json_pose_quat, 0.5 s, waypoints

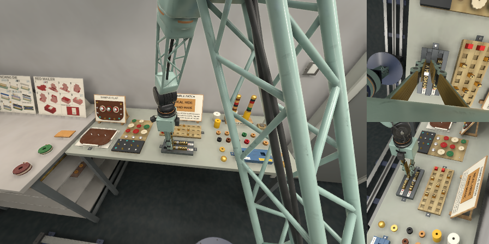R 553 354 53, -1 0 -100, 100 0 -1, 16. Camera 65 219 660, 76 8 -65, 11 -99 0
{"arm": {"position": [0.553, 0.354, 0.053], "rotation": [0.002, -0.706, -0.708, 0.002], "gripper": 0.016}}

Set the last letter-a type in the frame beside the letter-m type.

{"arm": {"position": [0.552, 0.353, 0.051], "rotation": [0.001, -0.706, -0.708, 0.001], "gripper": 0.027}}
